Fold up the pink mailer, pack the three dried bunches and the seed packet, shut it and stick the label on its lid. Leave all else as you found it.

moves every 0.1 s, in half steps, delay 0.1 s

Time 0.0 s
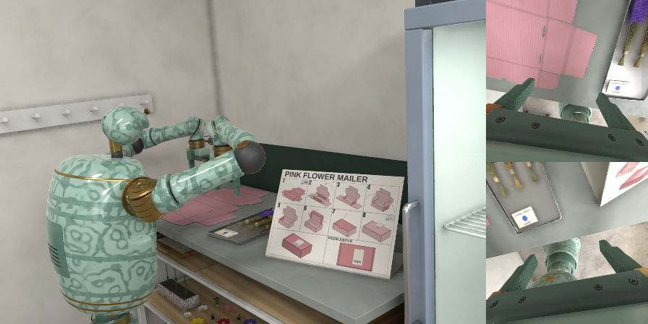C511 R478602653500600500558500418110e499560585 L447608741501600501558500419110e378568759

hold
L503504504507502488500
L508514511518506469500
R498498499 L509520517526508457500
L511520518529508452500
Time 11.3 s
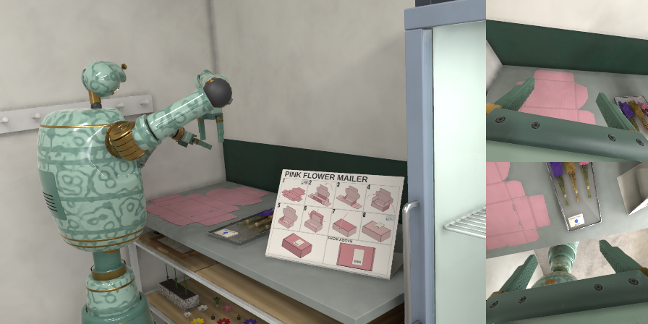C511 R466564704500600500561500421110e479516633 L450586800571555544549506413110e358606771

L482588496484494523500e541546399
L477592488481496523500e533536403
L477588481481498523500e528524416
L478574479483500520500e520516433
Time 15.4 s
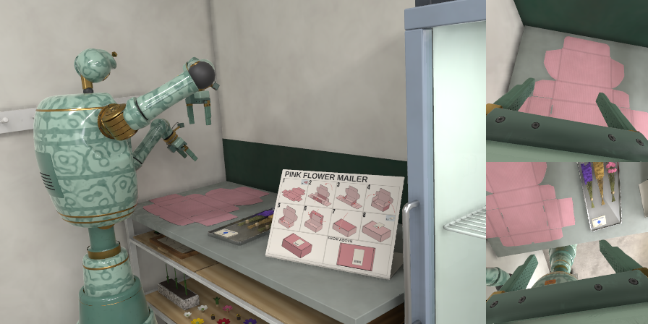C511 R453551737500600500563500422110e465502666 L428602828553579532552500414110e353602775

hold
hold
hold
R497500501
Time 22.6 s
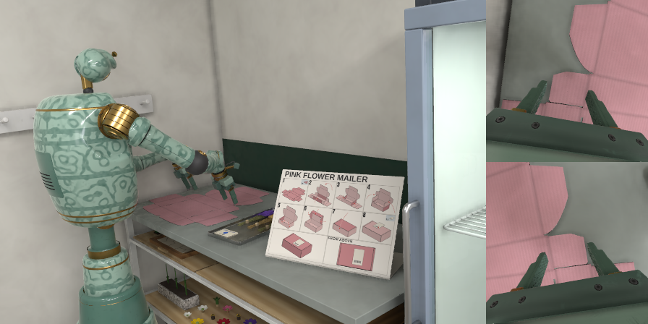C511 R475645774524594525559506420071e450581691 L424645848532594514555493417070e352595792

R507534485 L498528499
R499534497 L499532497
R497530501 L498528499
R500518500 L499520502
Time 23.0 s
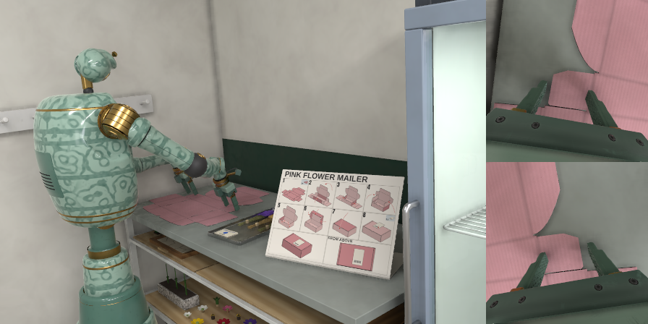C511 R476654772524594524559506420071e448583690 L423652848532594513555493417070e351595792

R500510500
L500506500
hold
hold
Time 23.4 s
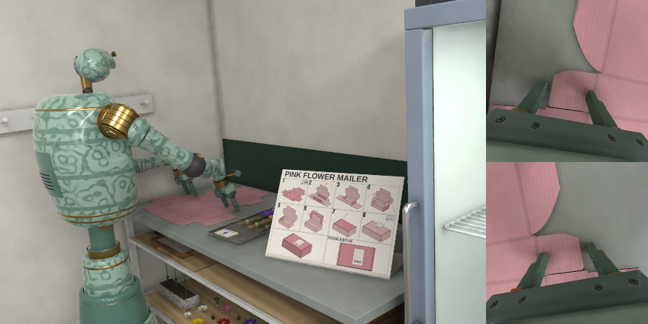C511 R476654772525594524559505420071e447583691 L423653848532594514555494417070e352594792

R490508512 L509506487
R483506522 L517506478
R483502523504500505497 L517504477
R489500517 L509500489
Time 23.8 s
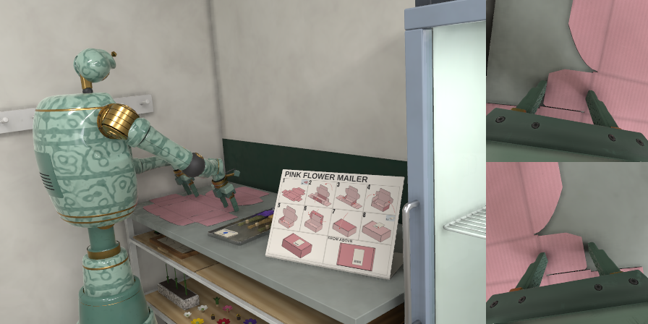C511 R475654773525594523559504419072e446583693 L425653845532594515555495417071e352595791

R492492512 L503492495
R491480511 L504480493
R491468511 L508470488498500499500
R487460513 L510464485
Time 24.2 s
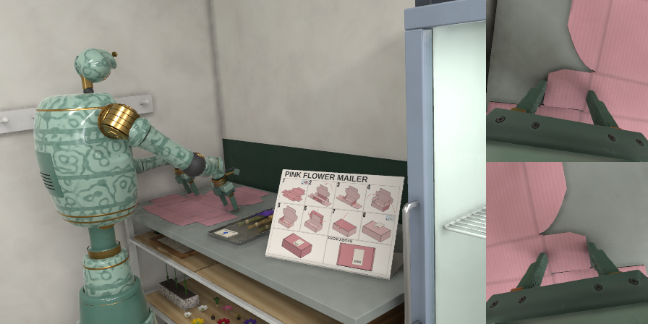C511 R475651774525594523559504419071e447583693 L425650846531594515555495417072e352595790

R484458518e511486502 L513460480
R483462520 L516462479
R492472509 L508476491
R504488493 L495492508
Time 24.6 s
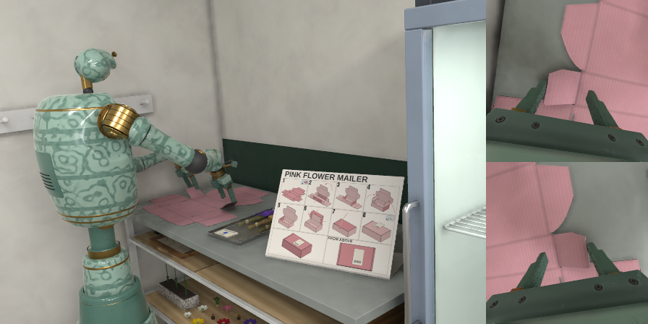C511 R473643776525594524559505419071e449580693 L426642843531594515556495417071e354596789

R518510476 L482512524
R519528470 L479526529
R513544480 L486540517
R503548495 L494548506
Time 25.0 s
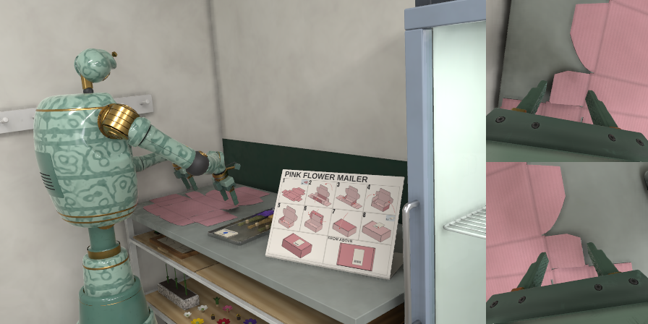C511 R477647772524594525559506419070e450581689 L423646848532594514555494417070e352595791

R494534506 L504536493
R488514516 L510514485
R483502522501500498500 L516502475
R480494528503500499496 L519494470498500499496
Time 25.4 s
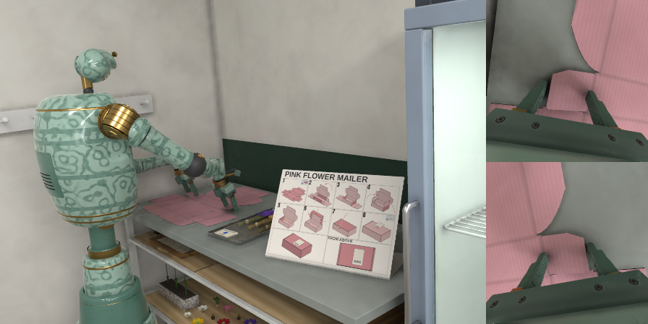C511 R475653774524594525559506419071e446583693 L425652846532594514555494417071e353595791

R480474523510496506500 L515476474490504494500
R474454526521490516490 L517460470479510484490
R468448532528486520500 L523454465474514481500
R462452540529484521491 L527458458470514481491
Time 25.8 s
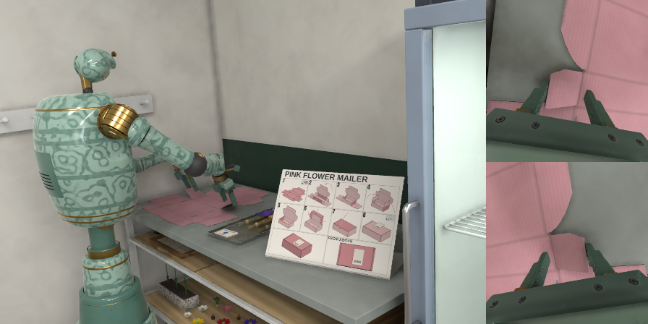C511 R474646776519593532561515422062e448583690 L426645843538592507552485416062e352595790

R468460539528486520500e511496483 L525462461471514482500
R471464538524490518495 L526464460475512484495
R467480541516492512500 L529480455483508489500
R465498547510496506500 L531498451490504494500
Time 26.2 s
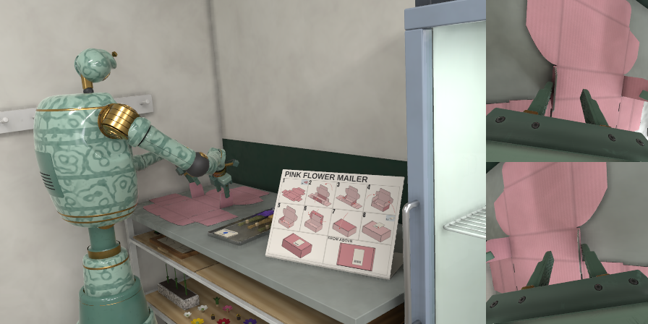C511 R465638786502586550564537433050e450582689 L433637833549586485541462417050e356594789

R468516546 L532518454
R471532541 L529532459
R477542528 L521542468
R486544517 L511546479
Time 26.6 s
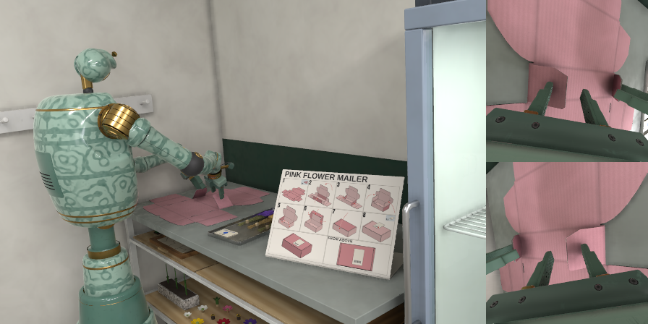C511 R459644795501585552564540434049e443583697 L439644824549585483540460417050e358595785

R493538507 L505540489
R499528502 L499528497
R500516500 L498516499
R501506498 L498506499
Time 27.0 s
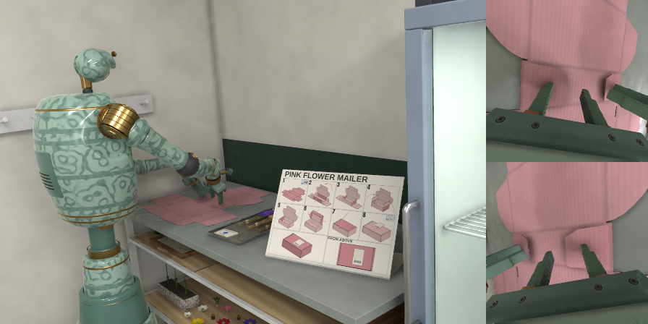C511 R458649796502585553564540434049e440584700 L440649823550585483540460417049e358595785

R502472497497500501500 L497474501501500503500
R504434493496502500500 L497434505502498504500
R508410488492504495500 L494410510507496504500
R505414477488504492505 L482414513512496508505
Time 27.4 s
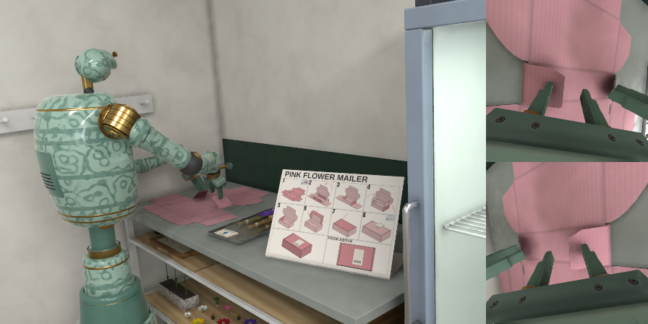C511 R459638795504587549564536432050e445582698 L440637824548587487542464417050e358595784

R490444449487506491500e535488463 L447444509514494511500
R471476420485506490508 L412476500514494511508
R456494403485506490500 L396492492513494509500
R452496400487506491504 L395496490512494508504
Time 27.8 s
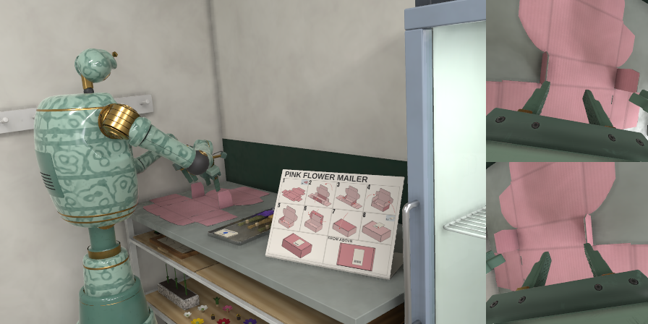C511 R454630780512591540563524426059e451582687 L424630824542591498548476416060e351602777

R452502405488506492500 L394504487511496509500
R451510409490504494505 L397510486511496509505
R450520411490504494500 L398518485509496508500
R447530412490504494500 L398528482507496507500
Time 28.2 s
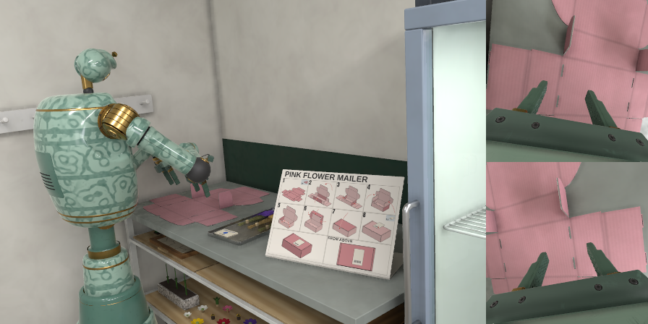C511 R443633761519593533561515422068e452586673 L401632821537593507552485416069e336610767

R450538415490504494500 L402538482507496507500
R453546418491504496500 L408546484507496507500
R458558425492504497500 L417558485506498506500
R463564439495502497500e480520461 L429564488505498503500
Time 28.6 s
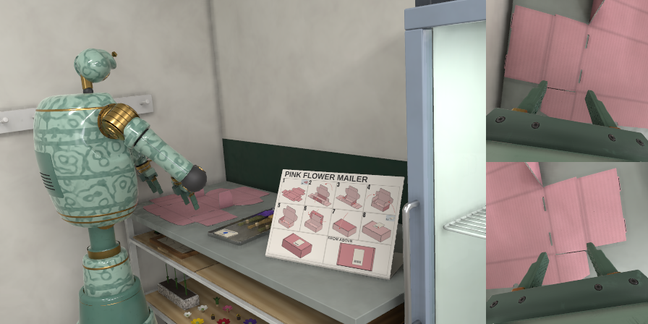C511 R433643743523594527559508420068e448592662 L381642817533594512555492417069e317613759

R478556464e485512479 L457556494
R490544489498500499500 L486544496
R500530500 L499532497
R500520500 L500520500
